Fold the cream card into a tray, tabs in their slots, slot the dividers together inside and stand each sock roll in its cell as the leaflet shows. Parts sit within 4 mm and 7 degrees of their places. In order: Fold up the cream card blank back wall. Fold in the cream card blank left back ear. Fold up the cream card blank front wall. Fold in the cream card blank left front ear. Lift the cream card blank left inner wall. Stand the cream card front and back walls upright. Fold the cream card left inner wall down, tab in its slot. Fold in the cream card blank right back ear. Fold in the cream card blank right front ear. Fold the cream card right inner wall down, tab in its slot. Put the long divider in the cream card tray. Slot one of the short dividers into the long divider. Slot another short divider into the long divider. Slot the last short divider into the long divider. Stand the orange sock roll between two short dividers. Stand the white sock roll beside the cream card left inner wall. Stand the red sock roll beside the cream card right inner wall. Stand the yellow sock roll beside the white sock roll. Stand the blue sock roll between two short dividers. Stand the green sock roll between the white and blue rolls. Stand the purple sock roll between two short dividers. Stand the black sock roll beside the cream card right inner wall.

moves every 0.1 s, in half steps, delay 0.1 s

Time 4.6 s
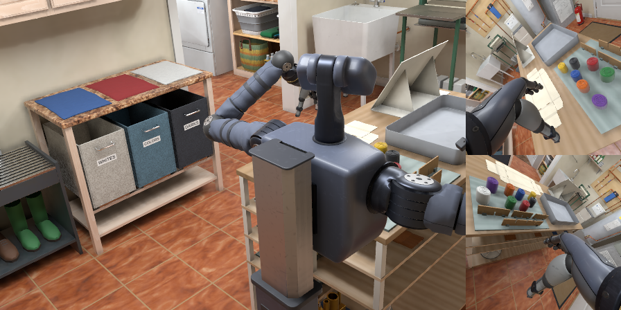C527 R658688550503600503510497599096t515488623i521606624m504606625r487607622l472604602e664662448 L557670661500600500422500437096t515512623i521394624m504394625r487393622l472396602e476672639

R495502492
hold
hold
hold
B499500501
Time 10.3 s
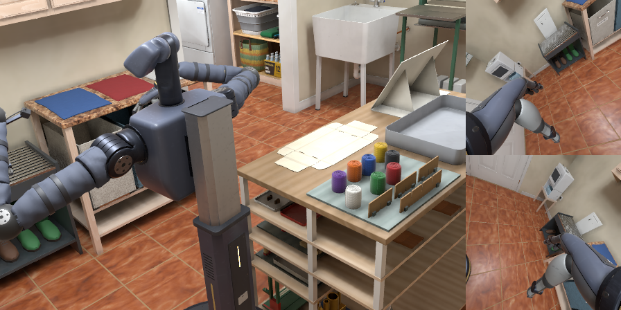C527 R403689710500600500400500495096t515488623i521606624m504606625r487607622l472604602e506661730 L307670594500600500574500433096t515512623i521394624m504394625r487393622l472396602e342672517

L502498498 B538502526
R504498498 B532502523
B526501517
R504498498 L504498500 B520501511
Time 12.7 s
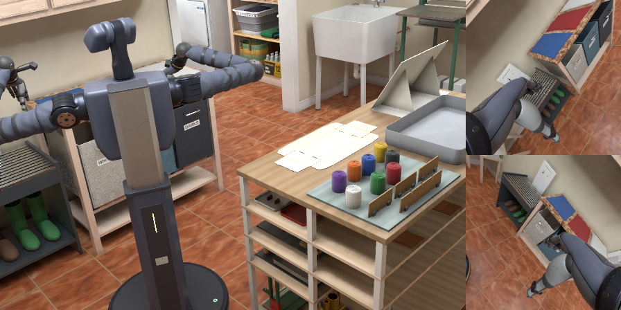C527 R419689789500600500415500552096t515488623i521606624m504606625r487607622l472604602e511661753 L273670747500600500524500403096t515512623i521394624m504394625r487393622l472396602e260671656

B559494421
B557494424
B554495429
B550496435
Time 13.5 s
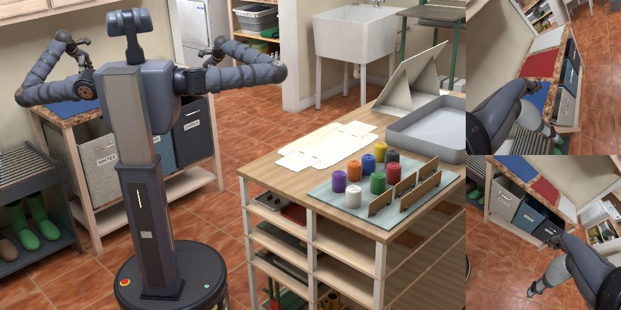C527 R465689814500600500444500583096t515488623i521606624m504606625r487607622l472604602e534661742 L315670836500600500482500402096t515512623i521394624m504394625r487393622l472396602e266671761

R498498498 B526498469
R496498498 B520498477
B514498485
R496498498 L494500496 B507499492
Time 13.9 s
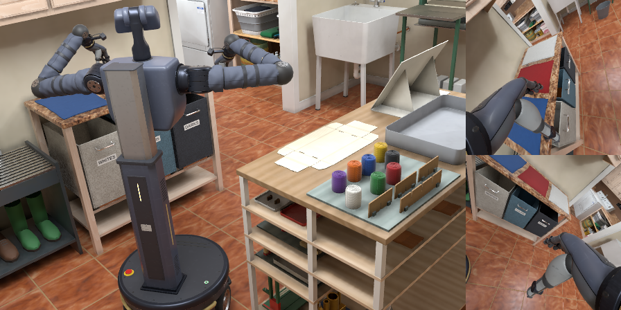C527 R477689817500600500453500588096t515488623i521606624m504606625r487607622l472604602e540661738 L330670854500600500472500404096t515512623i521394624m504394625r487393622l472396602e275671789

hold
hold
hold
L502500500
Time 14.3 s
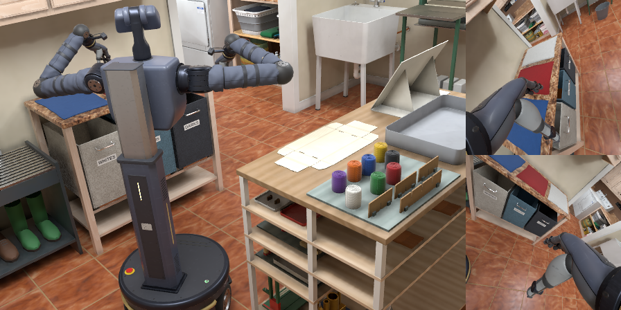C527 R476688818500600500452500588096t515488623i521606624m504606625r487607622l472604602e540661739 L329670854500600500472500404096t515512623i521394624m504394625r487393622l472396602e276672789

hold
hold
hold
hold
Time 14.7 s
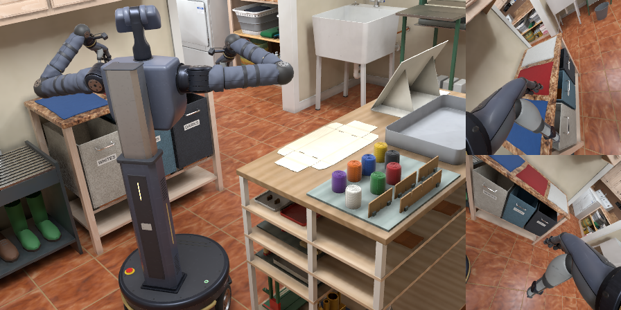C527 R477689818500600500453500588096t515488623i521606624m504606625r487607622l472604602e540661739 L330670854500600500472500404096t515512623i521394624m504394625r487393622l472396602e276672790

hold
hold
B501500498
B506500491
B513500481
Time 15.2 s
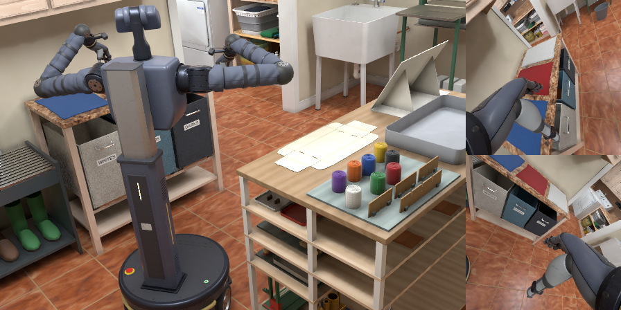C527 R477689817500600500453500588096t515488623i521606624m504606625r487607622l472604602e540661738 L331670854500600500472500404096t515512623i521394624m504394625r487393622l472396602e276672790

B520500472
R506504504 L507502507 B526499465
R504502502 B532499456
B538499449
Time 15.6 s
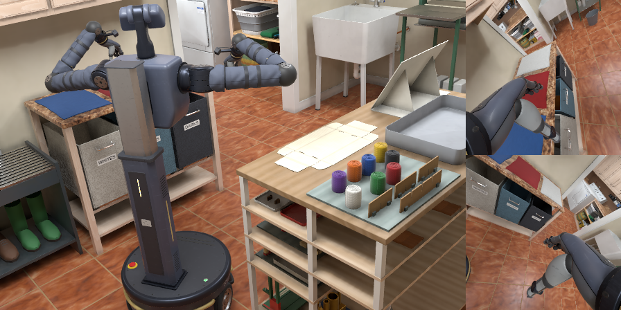C527 R488689816500600500462500592096t515488623i521606624m504606625r487607622l472604602e543661732 L346670868500600500462500407096t515512623i521394624m504394625r487393622l472396602e286672809

B542499441
B546498433
R504502500 L504500502 B549498427
B550497424
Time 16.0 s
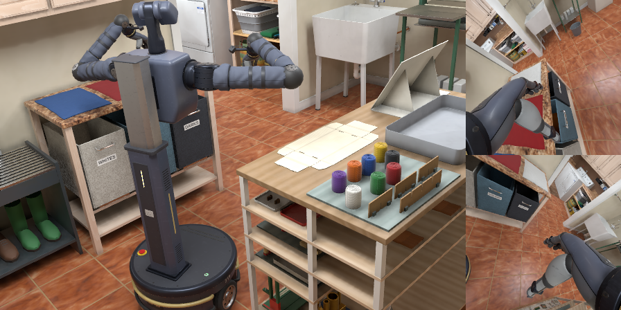C527 R510689815500600500480500598096t515488623i521606624m504606625r487607622l472604602e549661721 L380670892500600500446500416096t515512623i521394624m504394625r487393622l472396602e310672845

B550497421
B550497421
B549497424
B547498427
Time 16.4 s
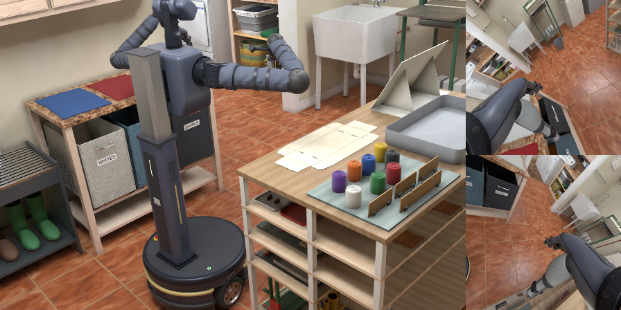C527 R537689807500600500503500600096t515488623i521606624m504606625r487607622l472604602e552661707 L428670912500600500428500431096t515512623i521394624m504394625r487393622l472396602e349671883

B543498432
B539498438
B534498445
B528499456
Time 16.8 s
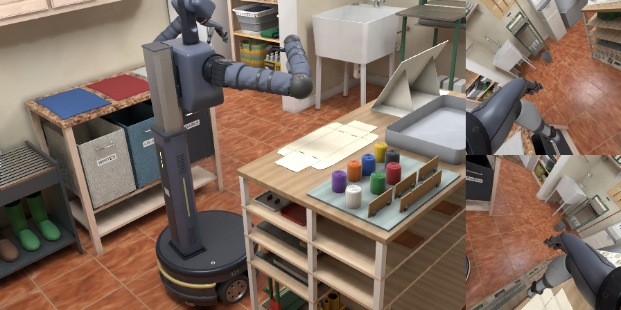C527 R558689794500600500523500597096t515488623i521606624m504606625r487607622l472604602e553661693 L473671920500600500415500447096t515512623i521394624m504394625r487393622l472396602e389671907

B521499467
R496498502 L494498500 B514500477
B507500487
L492500499 B502500490
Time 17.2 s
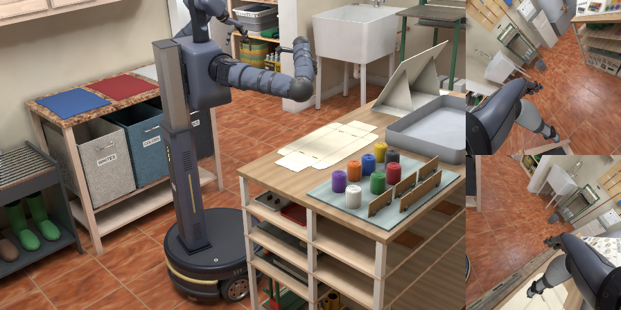C527 R568689787500600500533500594096t515488623i521606624m504606625r487607622l472604602e552661687 L496670920500600500410500456096t515512623i521394624m504394625r487393622l472396602e411671916

R496498500 L494500500 B502500482
L500500498 B503500467
B505500453
R504502496 B506500442
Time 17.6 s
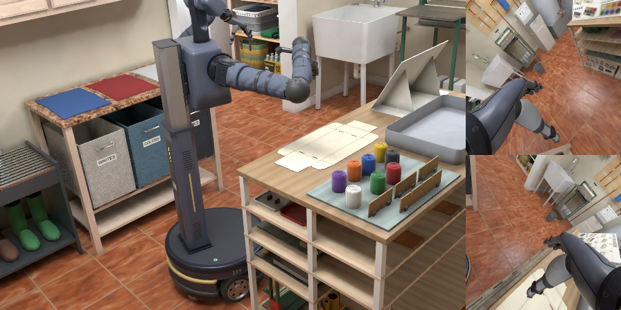C527 R568688782500600500538500593096t515488623i521606624m504606625r487607622l472604602e549661683 L503670918501600500408501460096t515512623i521394624m504394625r487393622l472396602e419672918

B508499434
L500498498 B508499429
R498498498 B509499427
R500500498 B508499428
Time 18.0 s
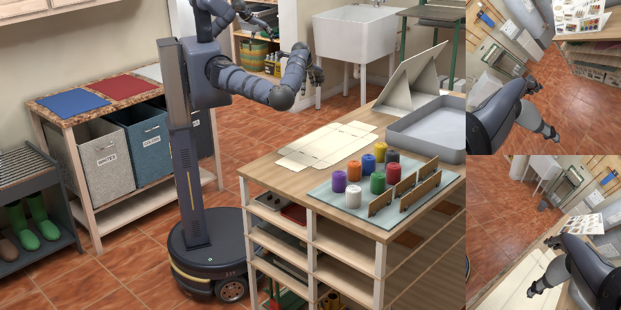C527 R570689760500600500555500584096t515488623i521606624m504606625r487607622l472604602e531661666 L531670906500600500402500478096t515512623i521394624m504394625r487393622l472396602e448671922

B508499431
B507499438
B506499449
B504500462
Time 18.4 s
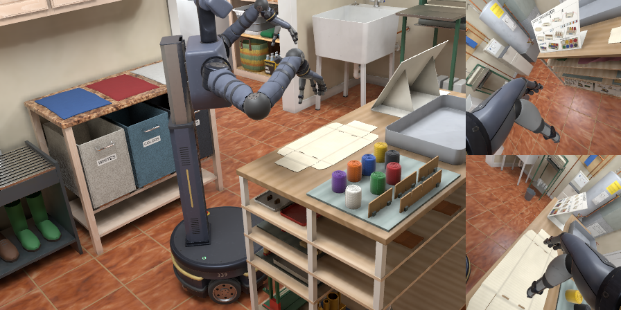C527 R566689736500600500570500571096t515488623i521606624m504606625r487607622l472604602e509661653 L558670887500600500400500499096t515512623i521394624m504394625r487393622l472396602e480671921

R500498504 B502500476
L498500504
R500498504 L496500504
hold
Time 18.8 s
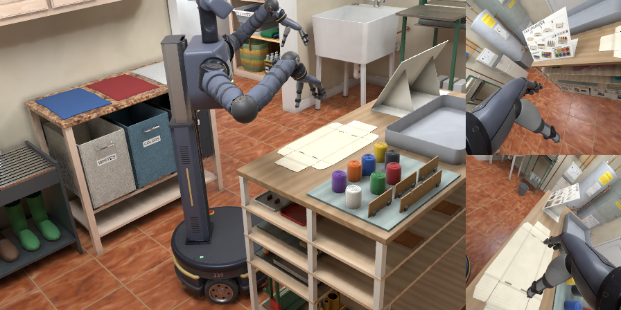C527 R563689728500600500576500565096t515488623i521606624m504606625r487607622l472604602e500661649 L567670879500600500400500506096t515512623i521394624m504394625r487393622l472396602e492671918

hold
hold
B500500499
B501500491
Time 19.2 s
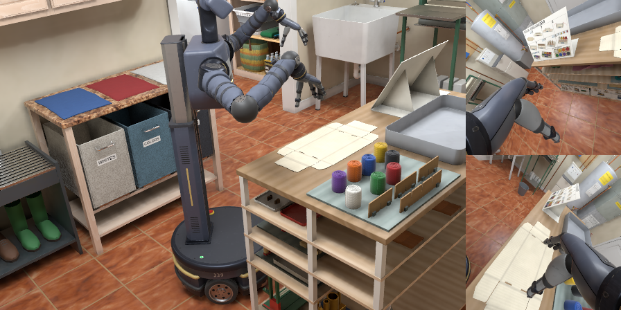C527 R563689728500600500576500565096t515488623i521606624m504606625r487607622l472604602e500661649 L567670879500600500400500506096t515512623i521394624m504394625r487393622l472396602e492672918

B503500478
R500500498 L502500498 B504500463
B506500450
B507500439
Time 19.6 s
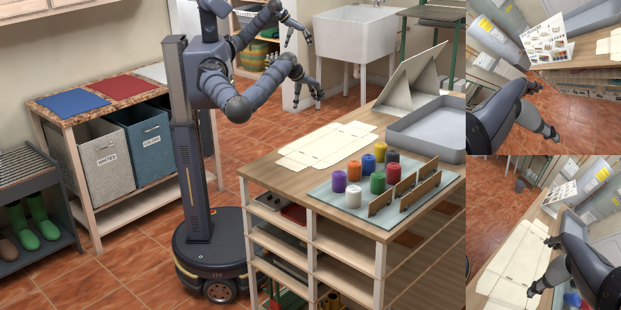C527 R561688722500600500579500561096t515488623i521606624m504606625r487607622l472604602e493661647 L573670873500600500401500512096t515512623i521394624m504394625r487393622l472396602e501672916

R498500496 L500498496 B508500432
B508499427
B508499425
B508499428
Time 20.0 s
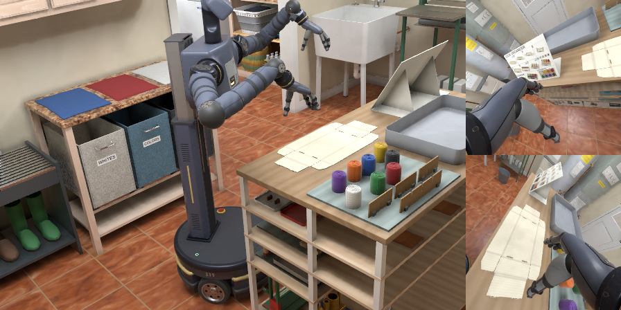C527 R550688702500600500590500544096t515488623i521606624m504606625r487607622l472604602e469661642 L592670847500600500405500531096t515512623i521394624m504394625r487393622l472396602e529671904

B508499434
B507500441
B505500451
R500500502 B504500464
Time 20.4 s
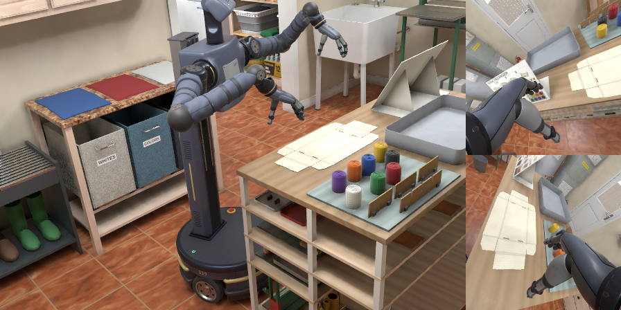C527 R535689684500600500597500525096t515488623i521606624m504606625r487607622l472604602e443661641 L605670818500600500413500549096t515512623i521394624m504394625r487393622l472396602e555671887

L498500504 B502500479
R502500504 L500500504
hold
L500500504
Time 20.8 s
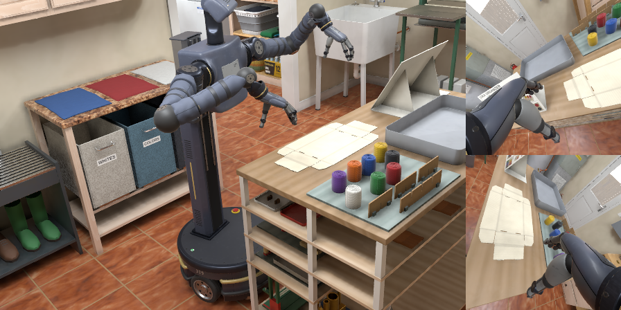C527 R529689679500600500598500518096t515488623i521606624m504606625r487607622l472604602e435661643 L608670807500600500417500556096t515512623i521394624m504394625r487393622l472396602e563672879

hold
R500500498
hold
hold
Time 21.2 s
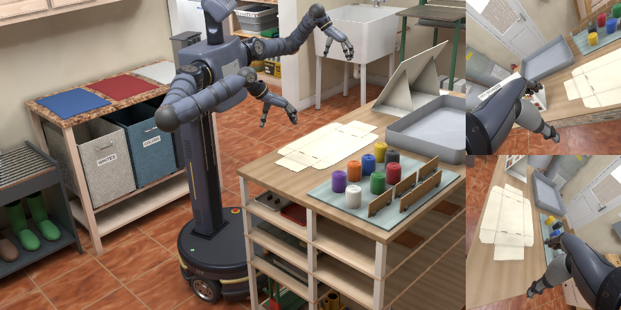C527 R529689679500600500598500519096t515488623i521606624m504606625r487607622l472604602e435661643 L608670808500600500417500555096t515512623i521394624m504394625r487393622l472396602e563672879

hold
hold
Li499500500m500513500r500505501
Li496500500m500539491r500528499l501515506
Li495500500m501557468r501560478l505546502
